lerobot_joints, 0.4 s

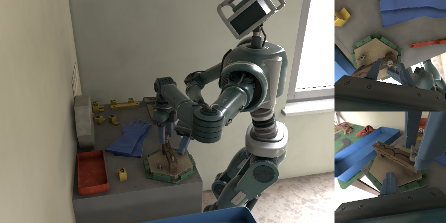R joints 62 -12 -98 99 -154 46 -135, 244 310 39, 13 83 -55, 99 -15 0, 0. L joints 94 84 -91 135 -87 92 -138, 304 315 96, -1 0 -100, -16 -99 0, 47. Torso joints 415. Base. Camera -54 1307 716, 30 -85 -44, -94 -33 -1
{"right_j1.pos": 62.3, "right_j2.pos": -11.7, "right_j3.pos": -97.9, "right_j4.pos": 99.1, "right_j5.pos": -153.5, "right_j6.pos": 46.2, "right_j7.pos": -134.9, "right_grip.pos": 0, "left_j1.pos": 93.7, "left_j2.pos": 84.1, "left_j3.pos": -90.7, "left_j4.pos": 135.0, "left_j5.pos": -87.2, "left_j6.pos": 92.2, "left_j7.pos": -138.3, "left_grip.pos": 42, "t1.pos": 415.3, "forward.pos": 0.0, "left.pos": 0.0, "turn_left.pos": 0.0}

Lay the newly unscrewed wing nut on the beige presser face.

{"right_j1.pos": 62.3, "right_j2.pos": -11.9, "right_j3.pos": -98.4, "right_j4.pos": 98.4, "right_j5.pos": -152.9, "right_j6.pos": 46.5, "right_j7.pos": -135.1, "right_grip.pos": 0, "left_j1.pos": 93.7, "left_j2.pos": 84.4, "left_j3.pos": -90.6, "left_j4.pos": 135.0, "left_j5.pos": -87.0, "left_j6.pos": 91.9, "left_j7.pos": -138.5, "left_grip.pos": 26, "t1.pos": 414.9, "forward.pos": -0.1, "left.pos": 0.0, "turn_left.pos": 0.0}
